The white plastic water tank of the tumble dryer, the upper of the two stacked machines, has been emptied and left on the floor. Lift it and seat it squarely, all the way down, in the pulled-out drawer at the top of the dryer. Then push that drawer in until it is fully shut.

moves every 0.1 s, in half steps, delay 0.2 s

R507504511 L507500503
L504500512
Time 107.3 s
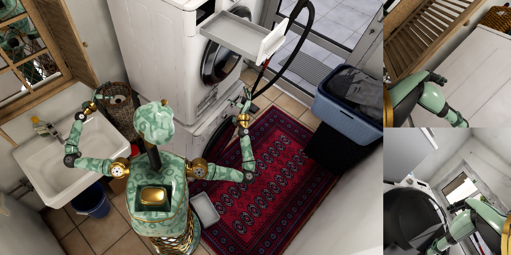C556 R553757472448494585578457545081t513490603i518589604m503590605e566794377 L392755479594492534535504406081t513510603i518411604m503410605e361779395

L503502508497498501500
hold
R505502510
R505504510t500504501i500496501m500496500
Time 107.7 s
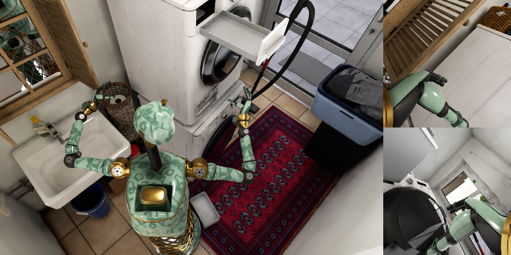C556 R553756472448494585578457545081t513490603i518589604m503590605e567793378 L391755480593493535535504407081t513510603i518411604m503410605e361778396

R504514519497502501500t500512501i500488501m500488500 L512504502498500499500
R502528529491506501500i500487501m500488500 L519512501496504499500
R501550543485510501500t500512500i500489500m500488500 L530522499493506497500
R499570553478512500500t500511500i500490500m500488500e504488512 L542530497489510496500e497540475
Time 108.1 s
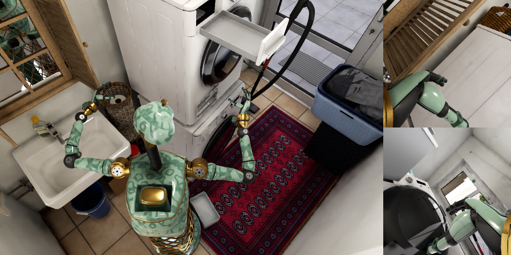C556 R553758474450497586579459545067t513499605i518578606m503580605e567793379 L393756479594492534534503406081t513510603i518411604m503410605e361779396

R502584556474512501500t500504500i500499500m500495500e506474524 L553538496487512495500
R507592556470508501500t500512499i500493499m500496499 L562542496486514492500
R509596550468506501500t500503500i500497500m500497500 L563544496483514494500
R510600547468504501500t500504500i500495500m500495500 L563544496484514496500
